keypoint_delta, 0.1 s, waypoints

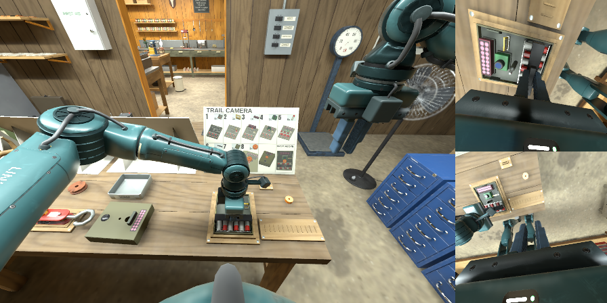R 239 195 273, -1 100 0, 100 1 -3, 17. L 18 464 281, 0 100 1, -3 1 -100, 11. Base. Head 0 37. Camera 1398, 0 61 80, 100 0 0

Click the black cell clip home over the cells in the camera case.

R500500500 L501514499501500511500500489 B500500500 E501500
